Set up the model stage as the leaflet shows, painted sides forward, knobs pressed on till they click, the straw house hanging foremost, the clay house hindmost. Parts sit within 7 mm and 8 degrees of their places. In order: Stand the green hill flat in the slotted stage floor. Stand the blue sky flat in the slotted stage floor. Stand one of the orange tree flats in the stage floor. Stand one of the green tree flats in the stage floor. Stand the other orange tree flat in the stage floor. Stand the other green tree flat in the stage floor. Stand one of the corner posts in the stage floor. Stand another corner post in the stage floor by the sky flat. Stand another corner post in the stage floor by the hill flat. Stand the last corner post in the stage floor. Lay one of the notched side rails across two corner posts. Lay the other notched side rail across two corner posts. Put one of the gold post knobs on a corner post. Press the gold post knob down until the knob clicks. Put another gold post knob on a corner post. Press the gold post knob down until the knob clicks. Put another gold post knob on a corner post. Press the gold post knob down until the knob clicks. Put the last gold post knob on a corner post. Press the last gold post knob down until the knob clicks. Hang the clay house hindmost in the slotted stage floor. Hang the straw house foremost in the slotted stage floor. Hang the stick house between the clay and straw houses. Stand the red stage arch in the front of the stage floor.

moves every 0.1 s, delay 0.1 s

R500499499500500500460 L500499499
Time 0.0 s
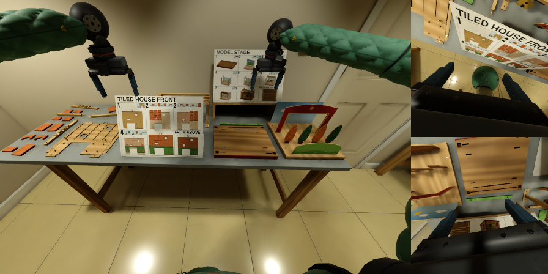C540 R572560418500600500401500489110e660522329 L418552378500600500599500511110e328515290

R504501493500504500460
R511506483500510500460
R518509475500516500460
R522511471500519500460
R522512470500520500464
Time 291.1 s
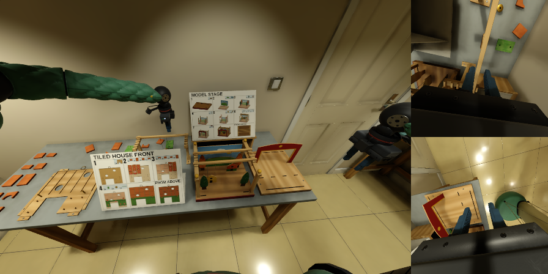C540 R646605339500600500511500401040e696547222 L445621414500600500489500599021e360521331

L499521498
L499520499
L499520499
L499518498
L499510498
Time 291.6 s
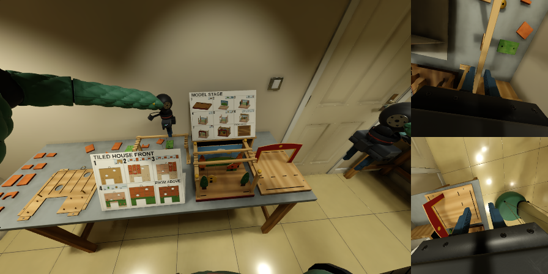C540 R646605339500600500511500401040e696547222 L445632414500600500489500599021e361527332

hold
L499499499
L499499499500500500479
hold
hold
hold
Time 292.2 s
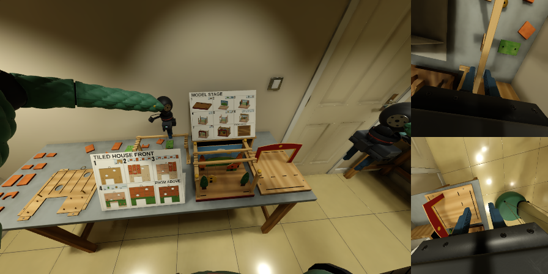C540 R646605339500600500511500401040e696547222 L445634414500600500489500599012e361528333

hold
hold
L499496498
L500486498e504495502
L502474497e505487501
L509461494
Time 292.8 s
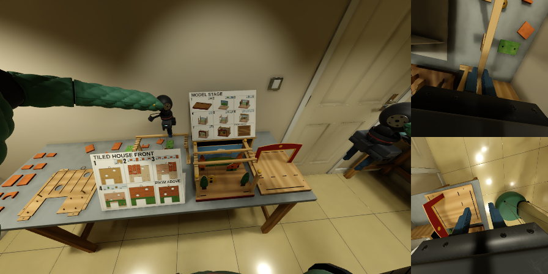C540 R646605339500600500511500401040e696547222 L446631414500600500489500599011e361527333

L515454491
L519448490
L519447489e510476500
L519447489e511475500
L520447488e512476500
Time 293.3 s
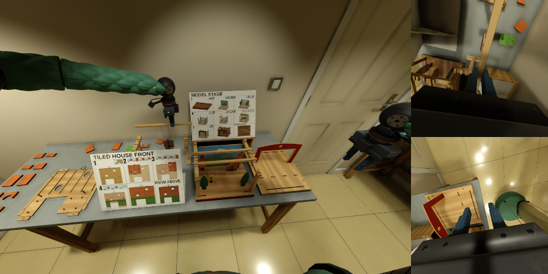C540 R646605339500600500511500401040e696547222 L454607410500600500489500599011e362515330

L520447488e512477500
L521448488e513477500
L525451486e517477502
L529456484
L536464481
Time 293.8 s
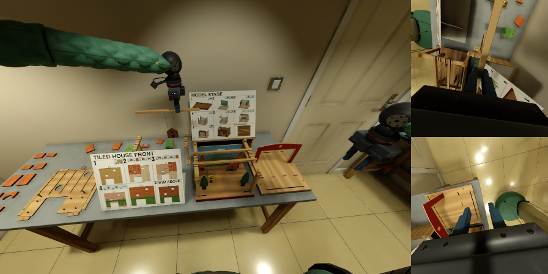C540 R646605339500600500511500401040e696547223 L466582404500600500489500599011e367501328

L543473477
L547484475e533487514
L549493474e536489515
L550498473e537492516
L550498473e539495517
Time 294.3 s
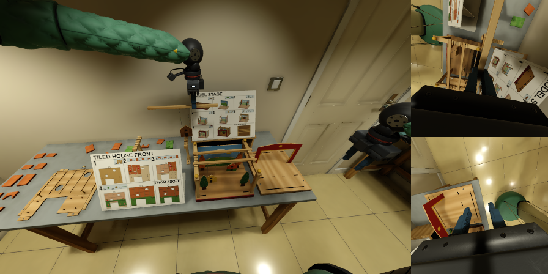C540 R646605339500600500511500401040e696547223 L490572393499600500489500599011e379492332

L549498474e540495516
L548499473e541495515
L549499473e543496515
L549499474e545496514
L548505474
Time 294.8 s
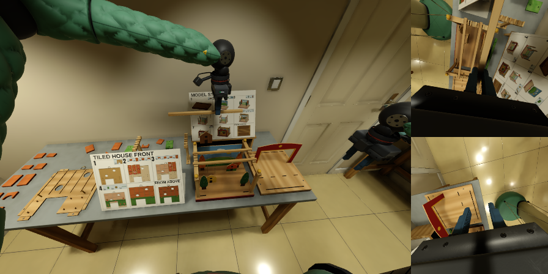C540 R646605339500600500511500401040e696547223 L516572380500600500489500599011e397487338

L546512475
L537526480
L527539485
L513549491e526524516
L504555495e520527516
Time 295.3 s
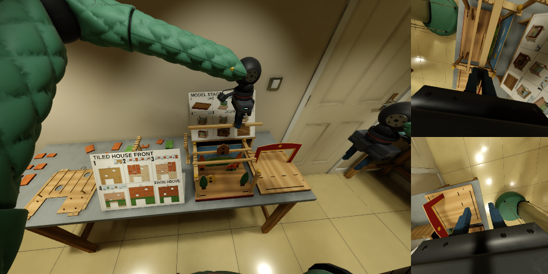C540 R645605340500600500511500401040e695547223 L535585371500600500489500599011e415490345

L499555499e516529515
L499556498
L499554498
L499552498
L499544499
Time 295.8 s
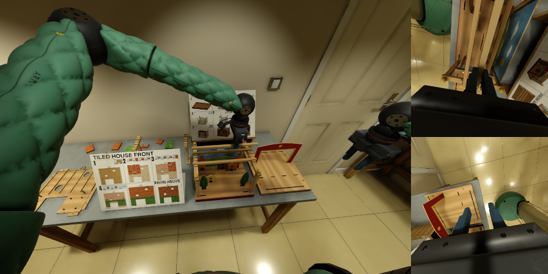C540 R645605339500600500511500401040e696547223 L536615370500600499489501599011e422503352

L499534499
L499517499
Le508504502
L498498499
hold
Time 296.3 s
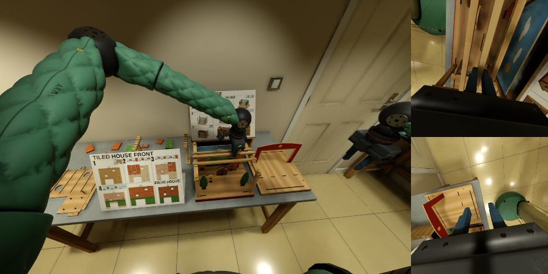C540 R645605339500600500511500401040e695547222 L536627370500600500489500599011e425511355

hold
L499500499
L499502499
L499503499501499500500
L499503499
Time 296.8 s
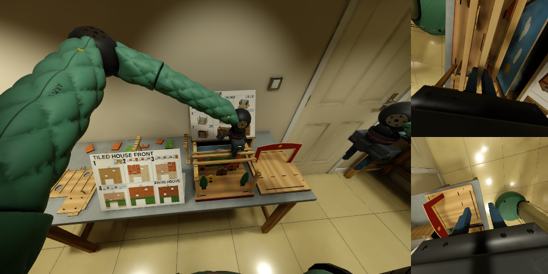C540 R645605339500600500511500401040e695547223 L536628370500600500489500599011e425511355

L499502499
L499502498
L499501499
L499501499
hold
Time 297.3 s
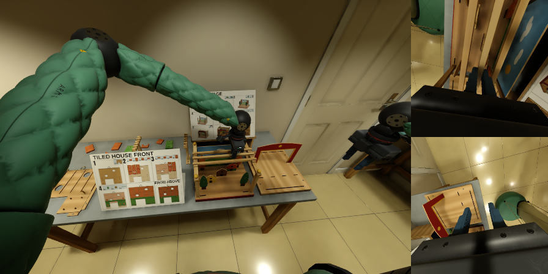C540 R645605339500600500511500401040e695547223 L536630370500600501489499599011e426512355

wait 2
L499499498
hold
L499500499
L498499499500500500510
hold
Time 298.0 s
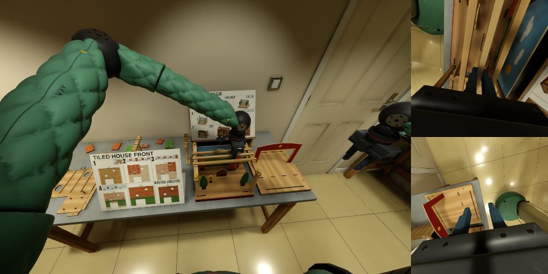C540 R645605339500600500511500401040e695547223 L536630370500600501489499599011e426512355

hold
hold
L500497499
L500487499
L499474499
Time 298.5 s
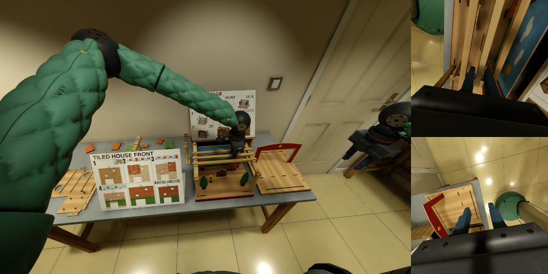C540 R645605339500600500511500401040e695547223 L536630370500600500489500599021e426512355

L499461499
L499455498
L499457498
L499464499e498486495
L499479499e502493498
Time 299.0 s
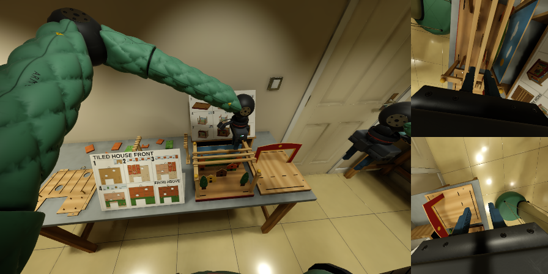C540 R645604339500600500511500401040e695547223 L536611370500600501489499599021e422503352

Le504500501
L499499499
hold
B500499500
B500496500
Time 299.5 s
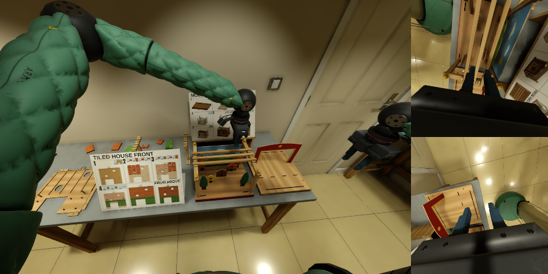C540 R645605339500600500511500401040e695547223 L536608370500600500489500599021e421501351

B500490500
B500482500
B500475500
B500469500
B500463500
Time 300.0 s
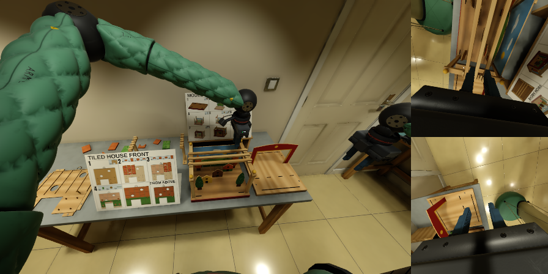C540 R647605339500600500511500401040e695547223 L537607370500600500489500599021e422501351

B500460500
B500458500
B500457500
B500457500
B500458500
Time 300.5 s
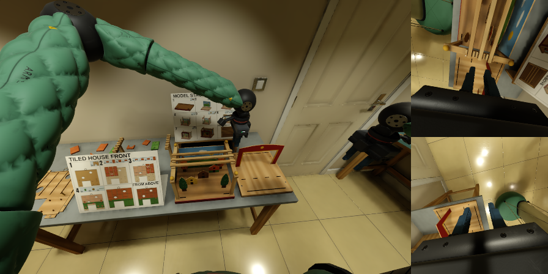C540 R645605339500600500511500401040e693547223 L536607370500600500489500599021e419500351

B500463500
B501467499
B501472499
B500479500
B500487500
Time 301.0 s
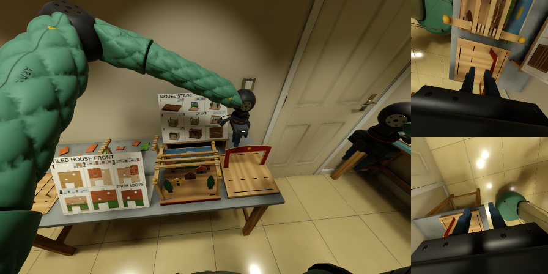C540 R645605339500600500511500401040e693547223 L535608370500600500489500599021e419500351

hold
hold
hold
hold
hold
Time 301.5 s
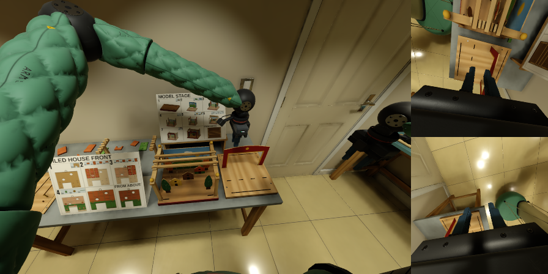C540 R645604339500600500511500401040e696547223 L535607370500600500489500599021e421500351

hold
hold
hold
hold
L512506507
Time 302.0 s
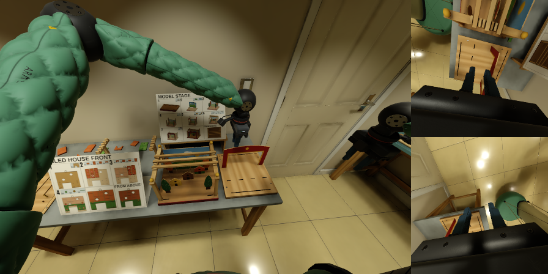C540 R645605339500600500511500401040e695547223 L536607370500600500489500599021e421500351

L528513516
L540519522
L544521525
L544521525e550530509
L543520524501501499500e550531507
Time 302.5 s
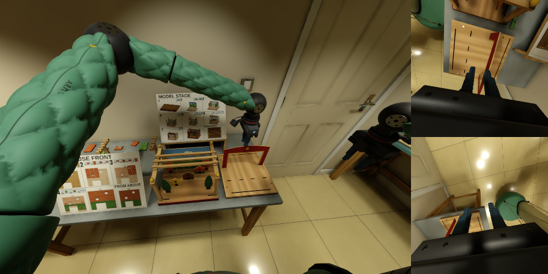C540 R645605339500600500511500401040e695547223 L552616380499600500489500599021e436509355

L537517522e545530505
L530514518e538527503
L518508511
hold
hold
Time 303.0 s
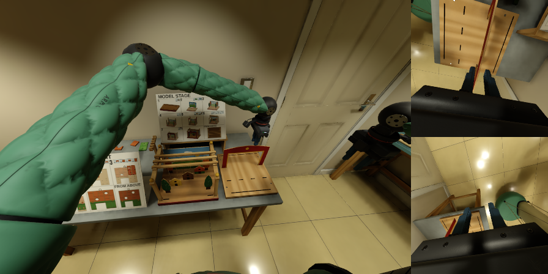C540 R645605339500600500511500401040e695547223 L567624389500600500490500599021e453520357

hold
hold
hold
R500499499 L499498500
hold
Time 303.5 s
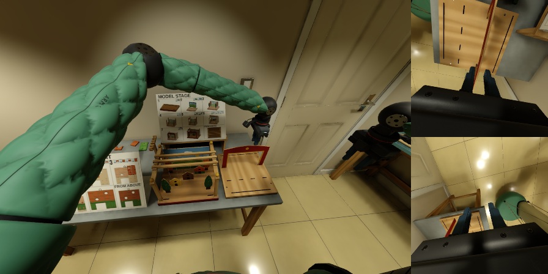C540 R645605339500600500511500401040e695547223 L567624390500600501489499599021e453520357

hold
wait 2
L499499498499500500500
hold
hold
L499498499
